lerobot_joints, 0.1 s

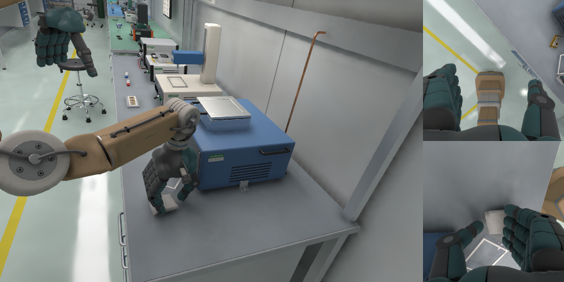R joints 31 44 57 42 -97 -150, 526 -559 839, -5 5 -100, -72 69 7, 45, tips 0 -37 180, 43 34 184, 14 34 184, -14 34 184, -43 34 184. L joints 83 -8 38 14 -113 121, 644 -63 1103, 0 0 -100, 0 -100 0, 156, tips 0 97 180, 43 -93 183, 14 -93 183, -14 -93 183, -43 -93 183. Torso joints 562. Camera 39 -860 1388, 80 31 -52, 43 -90 11
{"right_j1.pos": 30.6, "right_j2.pos": 44.4, "right_j3.pos": 57.0, "right_j4.pos": 41.9, "right_j5.pos": -97.5, "right_j6.pos": -149.6, "right_grip.pos": 29, "right_thumb_x.pos": 0.0, "right_thumb_y.pos": -36.9, "right_thumb_z.pos": 180.4, "right_index_x.pos": 42.7, "right_index_y.pos": 34.3, "right_index_z.pos": 183.7, "right_middle_x.pos": 14.2, "right_middle_y.pos": 34.3, "right_middle_z.pos": 183.7, "right_ring_x.pos": -14.2, "right_ring_y.pos": 34.3, "right_ring_z.pos": 183.7, "right_little_x.pos": -42.7, "right_little_y.pos": 34.3, "right_little_z.pos": 183.7, "left_j1.pos": 83.5, "left_j2.pos": -7.7, "left_j3.pos": 38.0, "left_j4.pos": 13.8, "left_j5.pos": -113.4, "left_j6.pos": 121.3, "left_grip.pos": 100, "left_thumb_x.pos": 0.0, "left_thumb_y.pos": 96.6, "left_thumb_z.pos": 180.2, "left_index_x.pos": 42.7, "left_index_y.pos": -93.4, "left_index_z.pos": 183.4, "left_middle_x.pos": 14.2, "left_middle_y.pos": -93.4, "left_middle_z.pos": 183.4, "left_ring_x.pos": -14.2, "left_ring_y.pos": -93.4, "left_ring_z.pos": 183.4, "left_little_x.pos": -42.7, "left_little_y.pos": -93.4, "left_little_z.pos": 183.4, "t1.pos": 561.9}

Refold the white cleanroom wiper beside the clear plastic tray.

{"right_j1.pos": 29.2, "right_j2.pos": 44.6, "right_j3.pos": 60.2, "right_j4.pos": 41.3, "right_j5.pos": -96.7, "right_j6.pos": -148.1, "right_grip.pos": 29, "right_thumb_x.pos": 0.0, "right_thumb_y.pos": -37.7, "right_thumb_z.pos": 180.6, "right_index_x.pos": 42.7, "right_index_y.pos": 34.5, "right_index_z.pos": 183.6, "right_middle_x.pos": 14.2, "right_middle_y.pos": 34.4, "right_middle_z.pos": 183.8, "right_ring_x.pos": -14.2, "right_ring_y.pos": 34.4, "right_ring_z.pos": 183.8, "right_little_x.pos": -42.7, "right_little_y.pos": 34.5, "right_little_z.pos": 183.6, "left_j1.pos": 83.5, "left_j2.pos": -7.7, "left_j3.pos": 38.0, "left_j4.pos": 13.8, "left_j5.pos": -113.4, "left_j6.pos": 121.3, "left_grip.pos": 100, "left_thumb_x.pos": 0.0, "left_thumb_y.pos": 96.6, "left_thumb_z.pos": 180.2, "left_index_x.pos": 42.7, "left_index_y.pos": -93.4, "left_index_z.pos": 183.4, "left_middle_x.pos": 14.2, "left_middle_y.pos": -93.4, "left_middle_z.pos": 183.4, "left_ring_x.pos": -14.2, "left_ring_y.pos": -93.4, "left_ring_z.pos": 183.4, "left_little_x.pos": -42.7, "left_little_y.pos": -93.4, "left_little_z.pos": 183.4, "t1.pos": 561.9}
